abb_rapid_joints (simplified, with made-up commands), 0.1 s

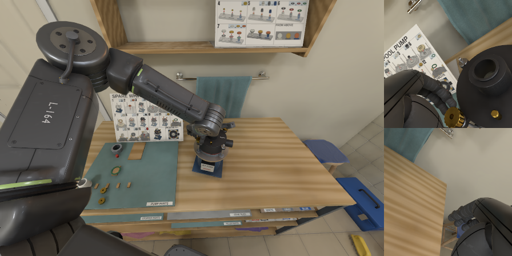R joints 27 106 -4 120 97 -70 29, 418 -384 383, 0 0 -100, 100 0 0, 81, tips 13 -10 103, 18 89 104, 3 90 105, -11 90 102, -24 88 86. L joints 124 23 -125 118 78 -79 128, 483 109 230, 0 0 -100, -80 -60 0, 24, tips 13 -21 105, 20 -57 105, 6 -56 105, -8 -34 51, -19 -35 45. Torso joints 717. Base. Head 18 42. Camera 132 24 615, 71 23 -67, 31 -95 0
T_ROB_R: MoveAbsJ [26.6,106.0,-3.5,119.7,97.2,-70.1,29.4], v10, fine, tool0;
T_ROB_R: g_MoveTo 80.6;
T_ROB_R: Set_thumb [12.5,-10.4,103.3];
T_ROB_R: Set_index [17.8,89.0,104.3];
T_ROB_R: Set_middle [3.3,89.6,105.3];
T_ROB_R: Set_ring [-10.5,89.9,102.2];
T_ROB_R: Set_little [-23.7,87.8,85.8];
T_ROB_L: MoveAbsJ [124.0,23.2,-125.4,118.3,77.6,-79.5,128.3], v10, fine, tool0;
T_ROB_L: g_MoveTo 23.6;
T_ROB_L: Set_thumb [13.2,-20.5,104.6];
T_ROB_L: Set_index [19.8,-57.3,104.9];
T_ROB_L: Set_middle [5.6,-56.2,104.7];
T_ROB_L: Set_ring [-8.1,-34.0,50.9];
T_ROB_L: Set_little [-18.7,-34.9,45.2];
Set_torso [717.4];
Set_base [0.0,0.0,0.0];
Set_head [17.9,41.9];

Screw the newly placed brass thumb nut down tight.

T_ROB_R: MoveAbsJ [26.9,105.9,-3.8,119.6,97.2,-70.1,29.2], v20, fine, tool0;
T_ROB_L: MoveAbsJ [124.0,22.8,-125.4,118.1,77.7,-79.7,128.6], v20, fine, tool0;
T_ROB_L: g_MoveTo 23.4;
T_ROB_L: Set_thumb [13.3,-20.6,104.6];
T_ROB_L: Set_index [19.7,-57.1,104.8];
T_ROB_L: Set_middle [5.6,-57.2,104.7];
T_ROB_L: Set_ring [-8.1,-34.0,51.9];
T_ROB_L: Set_little [-18.7,-34.9,46.2];
Set_base [0.1,0.0,0.0];
